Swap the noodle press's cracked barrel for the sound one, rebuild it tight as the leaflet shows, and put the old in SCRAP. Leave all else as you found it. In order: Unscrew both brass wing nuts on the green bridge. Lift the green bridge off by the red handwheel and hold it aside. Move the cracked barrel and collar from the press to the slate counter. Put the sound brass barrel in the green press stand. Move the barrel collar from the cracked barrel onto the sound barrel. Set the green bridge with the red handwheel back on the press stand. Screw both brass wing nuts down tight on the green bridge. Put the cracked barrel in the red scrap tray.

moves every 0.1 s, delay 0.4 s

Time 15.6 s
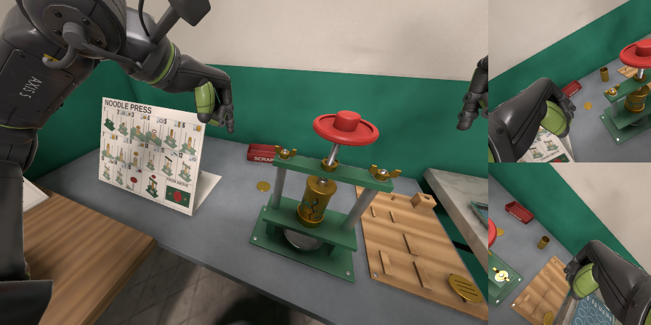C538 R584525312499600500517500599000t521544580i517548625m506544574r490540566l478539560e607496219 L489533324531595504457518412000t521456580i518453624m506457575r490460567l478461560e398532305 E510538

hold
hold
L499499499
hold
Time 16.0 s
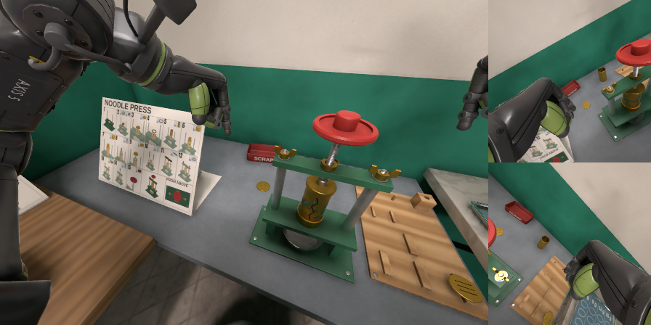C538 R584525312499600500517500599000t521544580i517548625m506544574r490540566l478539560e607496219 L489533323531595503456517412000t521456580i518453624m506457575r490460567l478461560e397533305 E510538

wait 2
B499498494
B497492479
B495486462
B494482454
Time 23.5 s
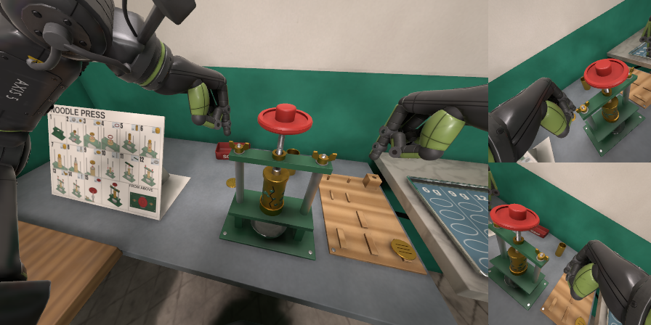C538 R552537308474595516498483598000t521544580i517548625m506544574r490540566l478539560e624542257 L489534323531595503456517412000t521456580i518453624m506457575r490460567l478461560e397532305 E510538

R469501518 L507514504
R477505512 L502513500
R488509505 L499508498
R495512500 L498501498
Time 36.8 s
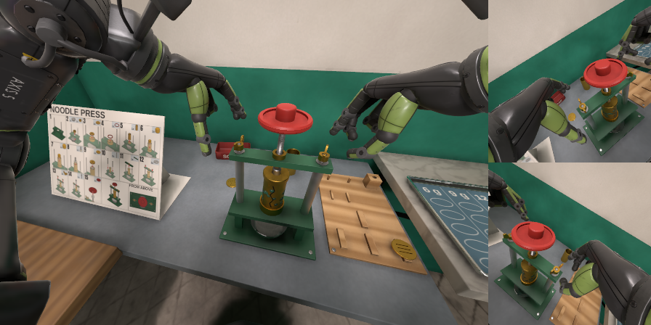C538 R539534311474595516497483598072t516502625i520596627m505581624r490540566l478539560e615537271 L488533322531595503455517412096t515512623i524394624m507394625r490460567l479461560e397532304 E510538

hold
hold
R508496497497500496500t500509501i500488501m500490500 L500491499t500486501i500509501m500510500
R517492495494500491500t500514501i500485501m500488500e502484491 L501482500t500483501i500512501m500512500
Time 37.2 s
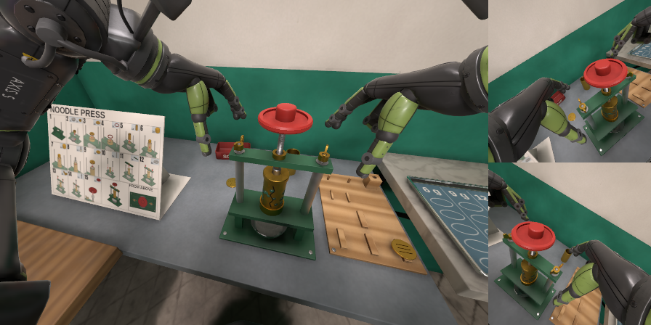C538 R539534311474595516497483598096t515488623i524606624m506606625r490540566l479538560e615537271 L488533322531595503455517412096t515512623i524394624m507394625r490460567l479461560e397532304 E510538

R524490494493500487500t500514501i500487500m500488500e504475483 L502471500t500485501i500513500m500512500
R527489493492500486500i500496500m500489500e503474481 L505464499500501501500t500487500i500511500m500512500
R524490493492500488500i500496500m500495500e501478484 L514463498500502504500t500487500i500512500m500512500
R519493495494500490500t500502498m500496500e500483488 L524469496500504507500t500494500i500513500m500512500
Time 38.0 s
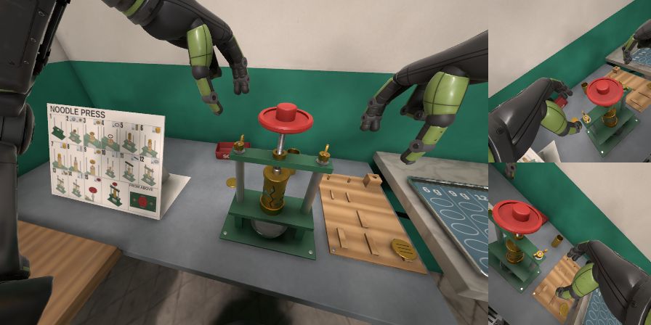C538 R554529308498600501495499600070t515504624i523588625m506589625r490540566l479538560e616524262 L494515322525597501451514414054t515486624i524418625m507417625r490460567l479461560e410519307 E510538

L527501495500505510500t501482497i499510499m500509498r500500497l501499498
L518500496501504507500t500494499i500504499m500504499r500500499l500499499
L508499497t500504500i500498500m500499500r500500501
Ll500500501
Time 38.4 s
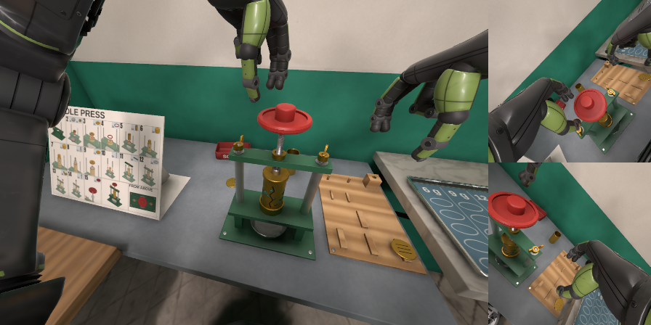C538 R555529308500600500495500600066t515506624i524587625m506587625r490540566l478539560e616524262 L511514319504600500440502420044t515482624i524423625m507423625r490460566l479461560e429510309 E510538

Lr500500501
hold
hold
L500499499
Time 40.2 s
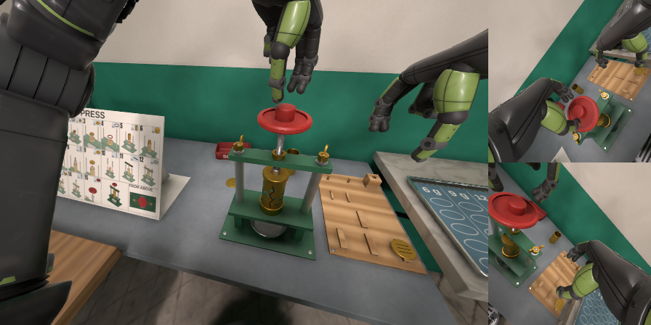C538 R555529308500600500495500600066t515506624i524587625m506587625r490540566l478539560e616524262 L514514318500600500438500422044t515483624i523423625m507424625r490460566l479461559e435507308 E510538

L498512498
L499510499
L499506499
hold
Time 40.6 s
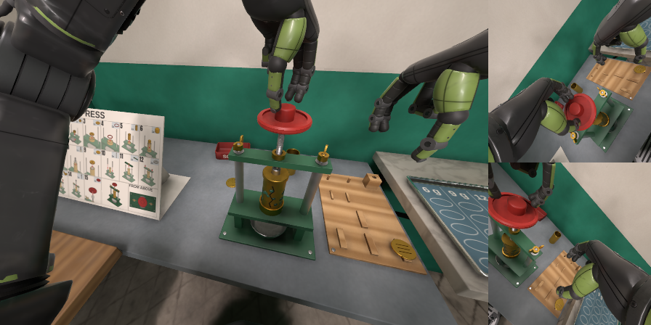C538 R555529308500600500495500600066t515506624i524587625m506587625r490540566l478539560e616524262 L513520317500600500438500422044t515483624i523423625m507424625r490460566l479461559e433510310 E510538

hold
Lt500496500i500504500m500504500
hold
Lm500504500
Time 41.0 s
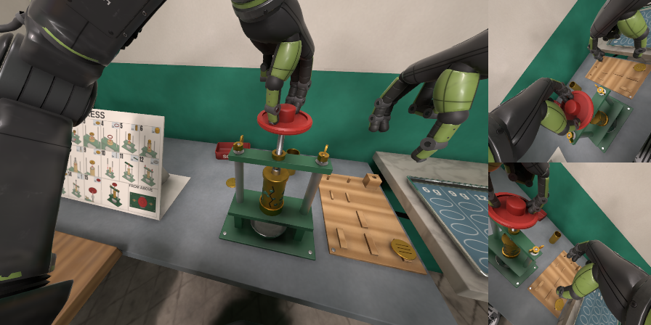C538 R555529308500600500495500600066t515506624i524587625m506587625r490540566l478539560e616524262 L513522317501600501438501422044t515482624i523423625m507424625r490460566l479461559e432512311 E510538

L499501499499500501500t499496500i500505500m500504500
Lm500504500
Lt500497500m500504500
Lt500497501i501500500m500504501
Lm500504501
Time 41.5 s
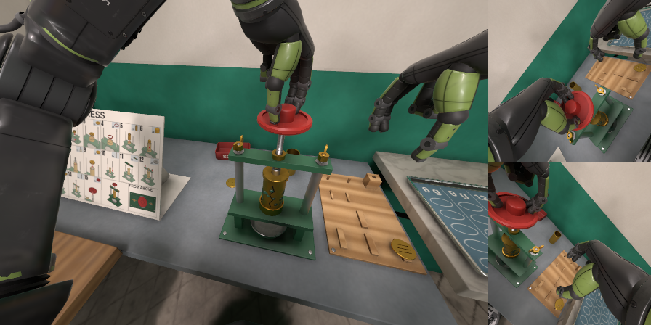C538 R555529308500600500495500600066t515506624i524587625m506587625r490540566l478539560e616524262 L514522317501600501438501422038t515479624i523424625m506428625r490460566l479461559e432512311 E510538

Lt500496500m500505500
Lt500494500m500501500
Lt500497499i499501499m500501499
Lt501489497i499506499m500506498r500500498l500500499
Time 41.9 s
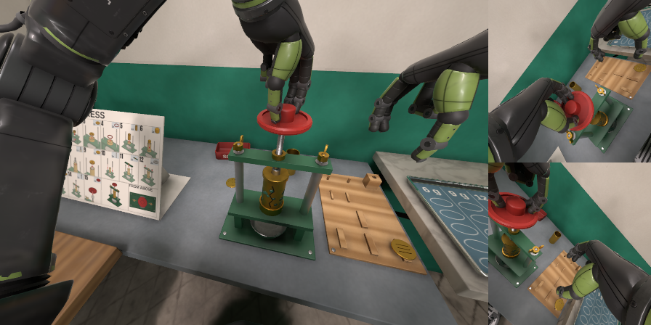C538 R555529308500600500495500600066t515506624i524587625m506587625r490540566l478539560e616524262 L514522317501600500438501421031t515474625i524425626m506432626r490460566l479461559e432512311 E510538

Lt502481494i499510498m499511496r500500497l501500497
Lt502475491i499512498m499514495
Lt502477492m499514495r500500497l501499497
L499501499m500514495r500500497
Li499509498l500500498
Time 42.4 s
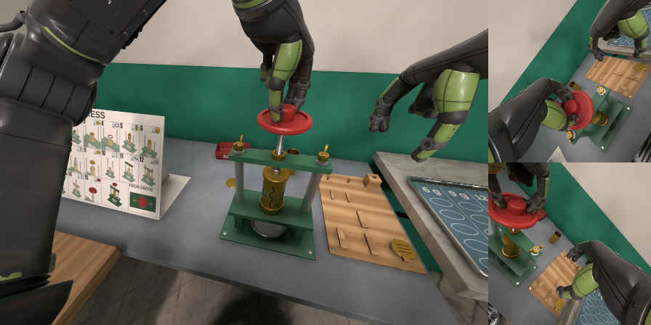C538 R555529308500600500495500600066t515506624i524587625m506587625r490540566l478539560e616524262 L513522317500600500438500422025t515471624i523429625m506433625r490460565l479461558e432512311 E510538

Lr500500497l500500498
hold
Lr500499497l500499498
hold
hold
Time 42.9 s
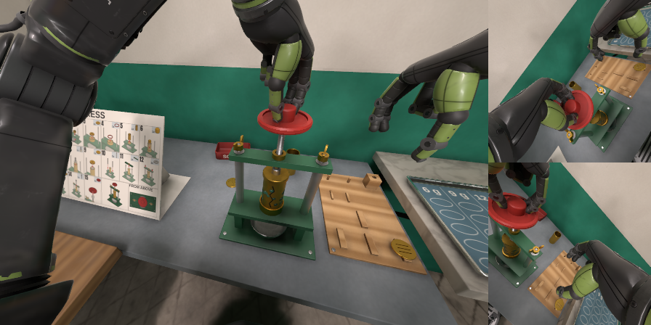C538 R555529308500600500495500600066t515506624i524587625m506587625r490540566l478539560e616524262 L513522317500600500438500421023t516470624i524430625m506434625r490460560l479460554e432512311 E510538

L499500499r500499498l500499498
L499498499
L500496499
L500494499t501481494i499508499m500512496r499498499
L499493498t501479493i499509498m500513495
L498493498t501478492
hold
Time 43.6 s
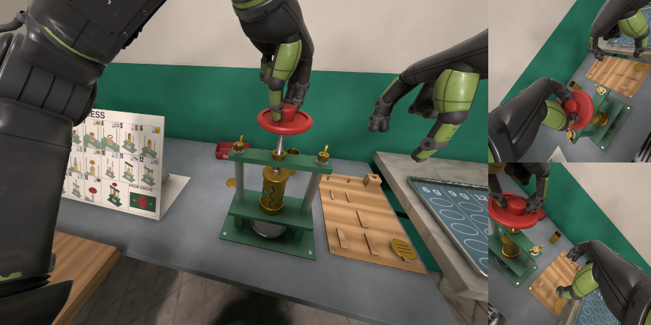C538 R555529308500600500495500600066t515506624i524587625m506587625r490540566l478539560e616524262 L513522317500600500438500421023t516470624i524430625m506434625r490459556l478458551e432511310 E510538

L499496499
hold
hold
hold
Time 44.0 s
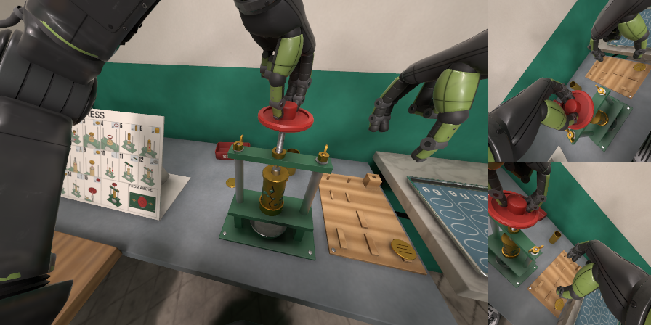C538 R555529307500600500495500600066t515506624i524587625m506587625r490540566l478539560e616524262 L513521317500600500438500421023t516470624i524430625m507434625r490457556l478458551e432511310 E510538

L499496498
L499495498
hold
L498497499
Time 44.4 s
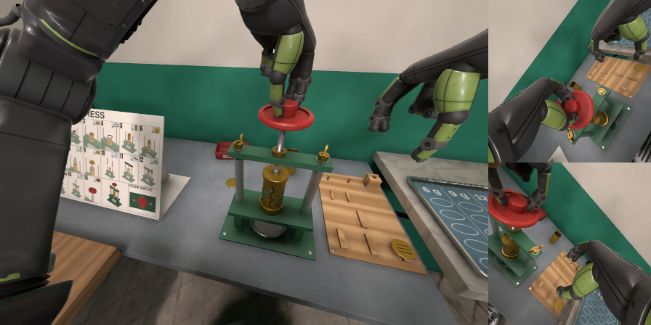C538 R555529307500600500495500600066t515506624i524587625m506587625r490540566l478539560e616524262 L513520317500600500438500421023t516470624i524430625m507434625r490457556l478458551e433510310 E510538

L498496499
hold
hold
hold
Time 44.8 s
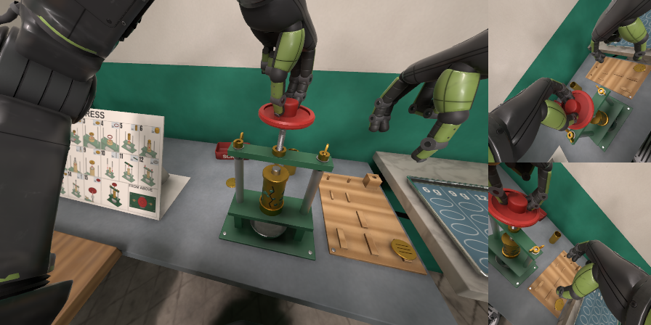C538 R555529307500600500495500600066t515506624i524587625m506587625r490540566l478539560e616524262 L514520317500600500438500421023t516470624i524430625m507434625r490457556l478458551e433510310 E510538

L497498499
L496497499
L497496499
L498494499t499478492i499510497
L498492498500500499500
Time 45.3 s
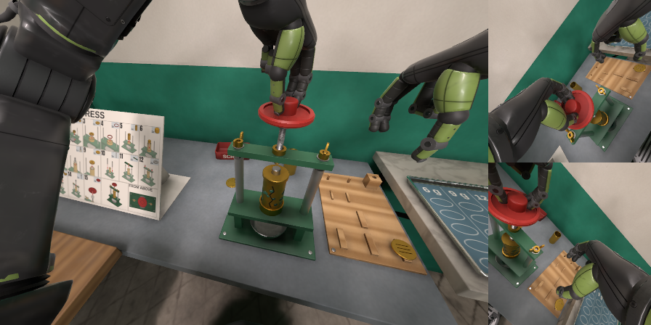C538 R555529307500600500495500600066t515506624i524587625m506587625r490540566l478539560e616524262 L513519317500600500438500421023t516470624i524430625m507434625r490457556l478458551e433510310 E510538

L498492499
L499491500501500498500
L499490499501501498500
L499489499
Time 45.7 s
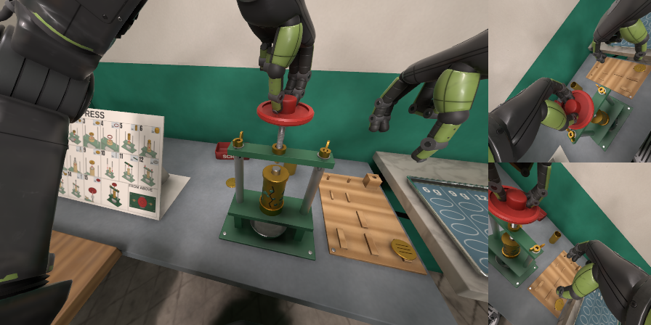C538 R555529307500600500495500600066t515506624i524587625m506587625r490540566l478539560e616524261 L513518317500600500438500421023t516470624i524430625m507434625r490457556l478458551e432510309 E510538

L499487499500500499500
L499482499
L496479500e501489492
L483482503t503479493i498509498e486489488
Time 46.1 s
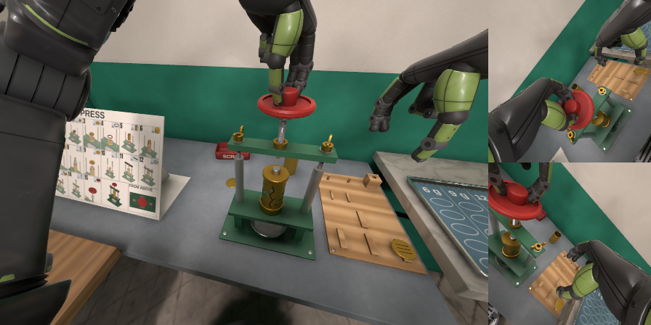C538 R555529307500600500495500600066t515506624i524587625m506587625r490540566l478539560e616524262 L513514318502600501438502422023t515470624i524430625m507434625r490457556l478458551e433509309 E510538

L468487506e472495490
L457492508e467505495
R496499500 L453496510e466511497
R490500502e496494502 L453499510e466513496
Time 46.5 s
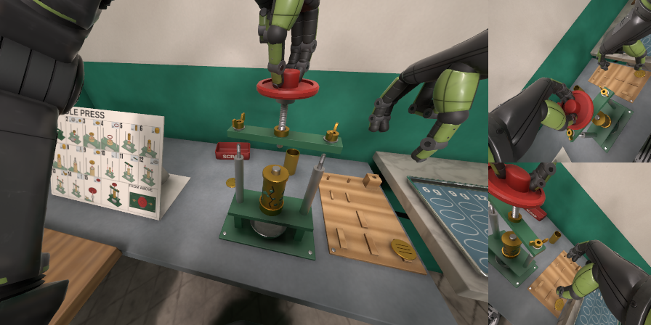C538 R555529308499600500495500600066t515506624i524587625m506587625r490540566l478539560e615524262 L510508318503600501438502422022t513469624i524431624m507434625r490457556l478458551e431504305 E510538

R482500505e492486502 L454498509
R470500507e485478504 L453498509
R461501510e478478513 L453498509
R456502512e472482522 L454498510t504479492m499514494
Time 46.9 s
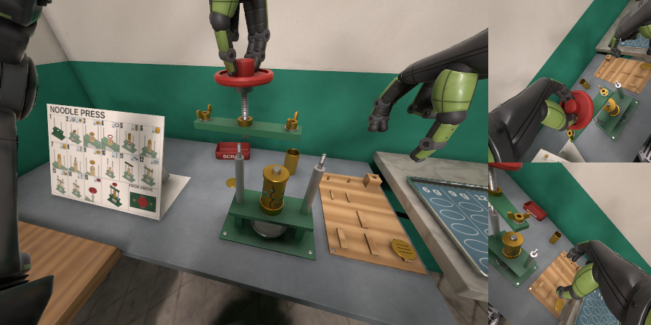C538 R552529308500600500495500600066t515506624i523587625m506587625r490540566l478539560e615523262 L489507323503600501438503422023t514470624i524431625m507434625r490457556l478458551e416508303 E510538

R455504512e470485524 L458497509
R457509511 L467498507
R460516510 L478498504
R467524508 L490497501
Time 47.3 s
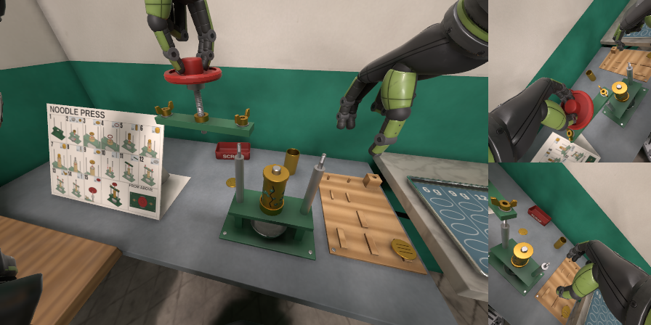C538 R538530313500600500495500600066t515506624i523587625m506587625r490540566l478539560e606514268 L471507327503600501438503422023t514470624i524431625m507434625r490457556l478458551e404515300 E510538

R473527505 L498497499
R481523503
R488516501
R494508500
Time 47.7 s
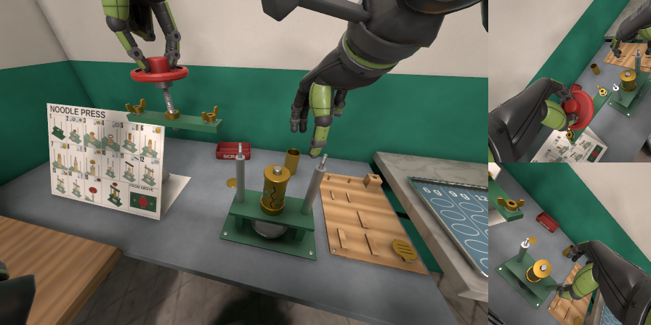C538 R520537317500600500495500600066t515506624i523587625m506587625r490540566l478539560e595511277 L461507330503600501438503422023t515470624i524430625m507434625r490457556l478458551e399518298 E510538

hold
hold
hold
hold
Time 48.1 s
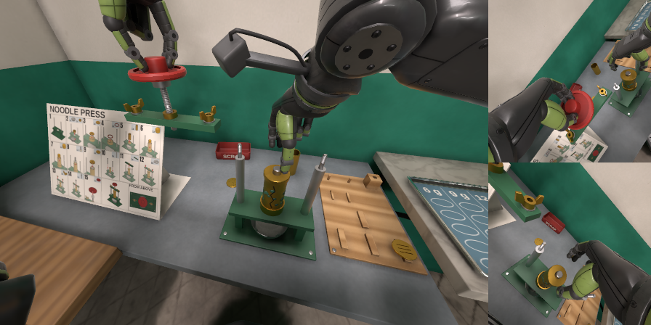C538 R514545319500600500495500600066t515506624i523587625m506587625r490540566l478539560e590513282 L461507330503600501438503422023t515470624i524430625m507434625r490457556l478458551e399518298 E510538

hold
hold
hold
R501499498
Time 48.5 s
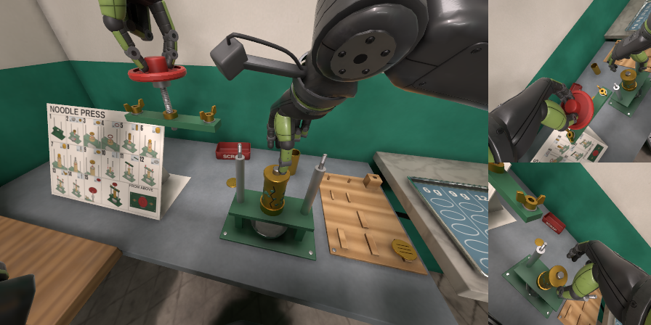C538 R514545319500600500495500600066t515506624i523587625m506587625r490540566l478539560e590513282 L461507330503600501438503422023t515470624i524430625m507434625r490457556l478458551e399518298 E510538

R502499498 L503497498t502479493i498510497
R503499498
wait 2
L501497498
hold
R501504498
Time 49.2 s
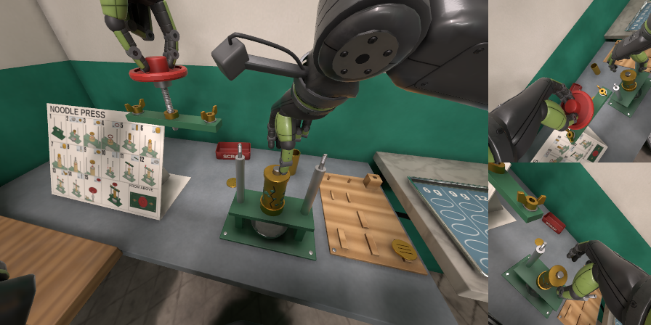C538 R514545319500600500495500600066t515506624i523587625m506587625r490540566l478539560e591513282 L461507330503600501438503422023t515470624i523431624m507434625r490457556l478458551e399518298 E510538

R502511499
R503519500
R503526501e505510503
R503527500
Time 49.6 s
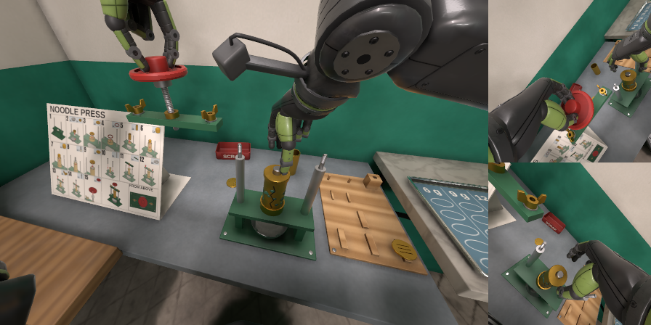C538 R514545319500600500495500600066t515506624i523587625m506587625r490540566l478539560e591513282 L461507330503600501438503422023t515470624i523431624m507434625r490457556l478458551e399517298 E510538

R502524499
R501520499
R501516499
R501509499
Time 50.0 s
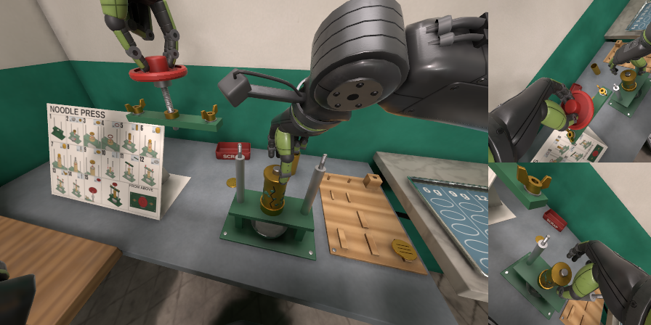C538 R515555319500600500495500600066t515506624i523587625m506587625r490540566l478539560e593518283 L461507330503600501438503422023t515470624i523431624m507434625r490457556l478458551e399517298 E510538

hold
hold
Rt500505500i500495500m500495500
hold
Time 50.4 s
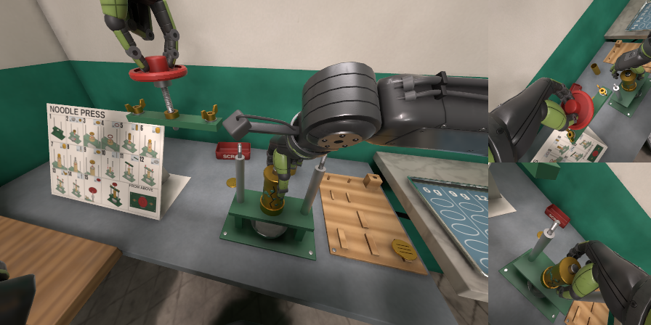C538 R515563319500600500495500600066t515506624i523587625m506587625r490540566l478539560e594521285 L461506330503600501438503422023t515470624i523431624m507434625r490457556l478458551e399517298 E510538

Rt500505500i500495500m500495500
Rt500504500i500495500m500495500
Rt500504500i500495500m500495500
Rt500499500i500495500m500495500
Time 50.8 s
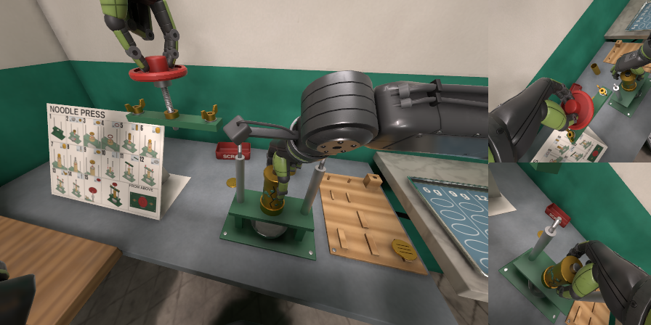C538 R515563319500600500495500600058t515510624i523583625m506583625r490540566l478539560e594521285 L461506330503600501438503422023t515470624i523431624m507434625r490457556l478458551e399517298 E510538

Ri500495500m500495500
Ri500495500m500495500
Ri500495500m500495500 Lt501479493i499510497
Ri500495500m500495500
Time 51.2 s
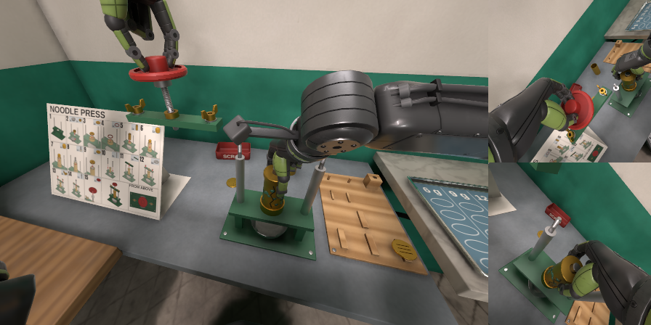C538 R515563319500600500495500600051t515512625i523577625m506578625r490540566l478539560e594521285 L461506330503600501438503422023t515470624i523431624m507434625r490457556l478458551e399517298 E510538

Ri500501500m500495500
Ri500501500m500495500
Rt500503500i500498500m500499500
Rt500512499i500493499m500495498r500500498l501500498
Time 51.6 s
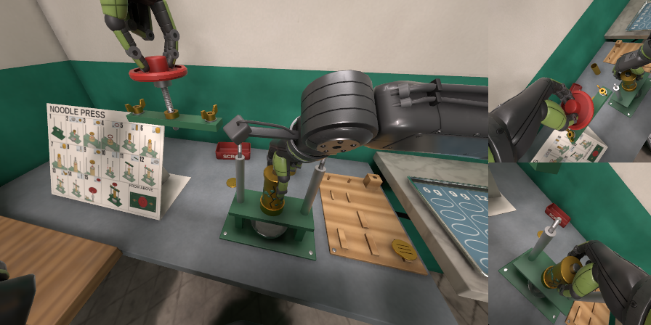C538 R515563319500600500495500600047t515510625i524573626m506571625r490540566l478539560e594521285 L461507330503600501438503422023t515470624i523431624m507434625r490457556l478458551e399517298 E510538

Rt501521498i499489498m500491497r500500497
Rt501524496i499487497m500489495l501500497
Rr500500497
Rt502524496i498486497m500487496r500500497l501500497
Rt502517498i498489498m500490498r500500497
Rr500500497l500500498
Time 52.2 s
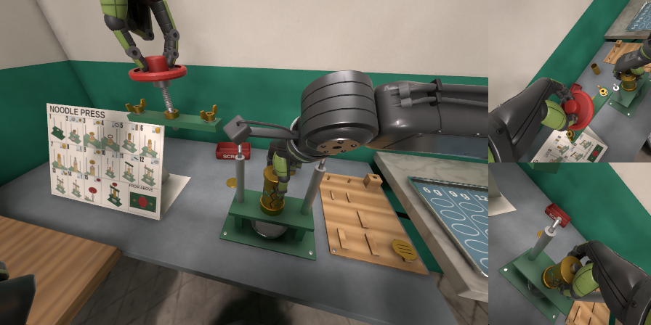C538 R515563319500600500495500600042t515513624i524572625m506569625r490540564l479539557e594521285 L461506330503600501438503422023t514470624i523431624m507434625r490457556l478458551e399517298 E510538

Rr500500497l500500498
R500498498l500500498
R501494499r500501497l500501498
R501490499
R501485499t501520497i499488497m499490496l500501499
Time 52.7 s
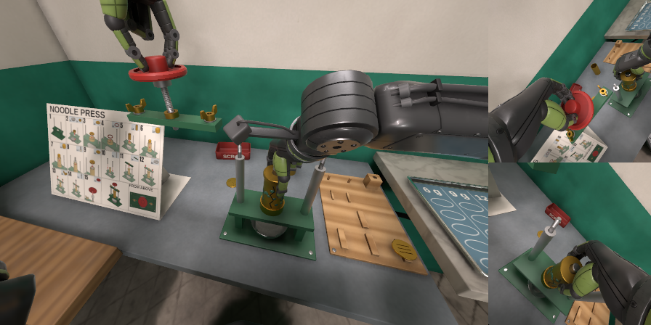C538 R515563319500600500495500600043t515513625i524572626m506569626r490540560l479540554e594521285 L461506330503600501438503422023t514470624i523431624m507434625r490457556l478458551e399517298 E510538

R501480499t501523496i498487497m499489496r499501499l500501499
R501470499t501525495i498486496m500488495
R500463499t501526495r500501499l500501499 Lt503479493
R500459499r500502499e495482492
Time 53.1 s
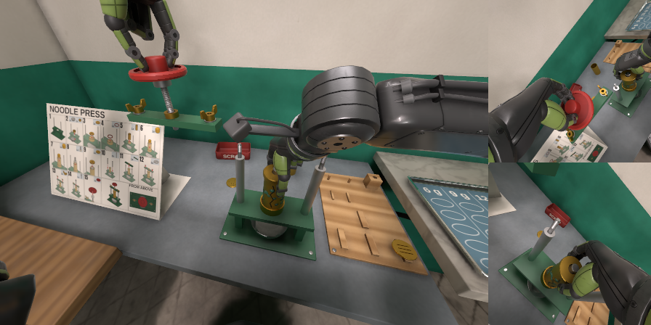C538 R515561319500600500495500600043t516512625i524572626m506568626r490541557l479541552e593520284 L461507330503600501438503422023t514470624i523431624m507434625r490457556l478458551e399517298 E510538

R501459498i498486497e494482492
R501458498e493483492
R501457499e491483493
R501452501e488482493
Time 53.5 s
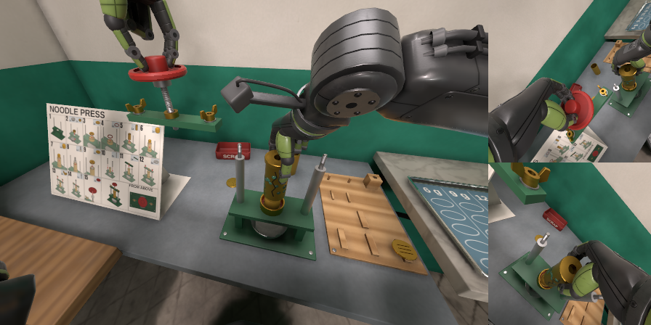C538 R515549319500600500495500600042t516513625i524571626m506568626r490542556l478542551e592514281 L461506330503600501438503422023t515470624i523431624m507434625r490457556l478458551e399517298 E510538

R500453509e484483496
R498465527e480490503
R496480543e476498511
R496493553500500500500e475504516
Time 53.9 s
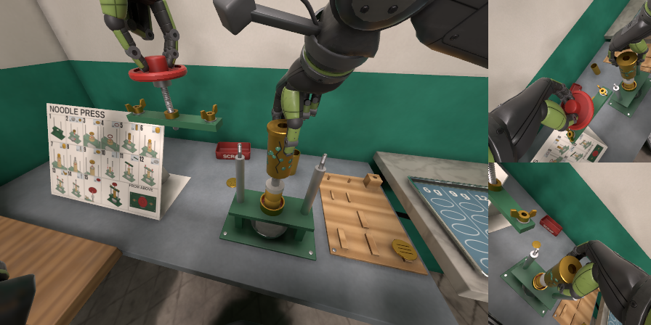C538 R515531320500600500495500600042t516513625i524571626m507568626r490543556l478542551e588507278 L461506330503600501438503422023t515470624i523431624m507435625r490457556l478458551e399517298 E510538

R496502554500499500500e476508517
R497514551501497501500e481514518
R497524545501495501500e488520517
R498535537501493500500e495526518
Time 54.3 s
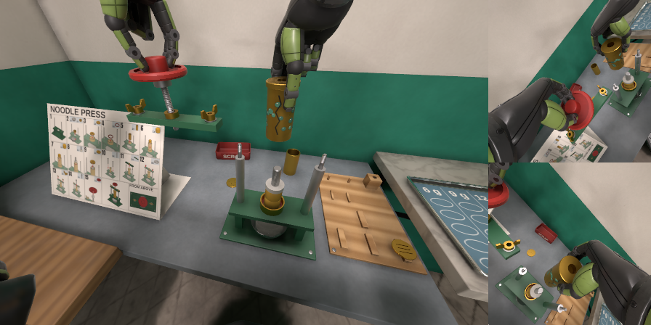C538 R514519334500600500495500600042t516513625i524571626m507568626r490543556l478542551e578505282 L461506330503600501438503422023t515470624i523431624m507435625r490457556l478458551e399517298 E510538

R499543530501491500500e502528517
R499548526501491501500e506530515
R499548524501491501500e505530513
R499548523501490500500e502531512
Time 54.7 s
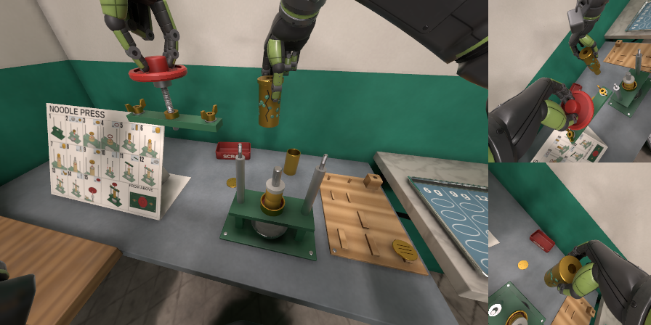C538 R512528355500600499489501599042t516513625i524571626m507568626r490543556l478542551e572513290 L461507330503600501438503422023t515470624i523431624m507435625r490457556l478458551e399517298 E510538

R499548523500490500500e499532511
R498548521500491501500e497531511
R499547518500492501500e497529509
R500544512501495500500e499527506
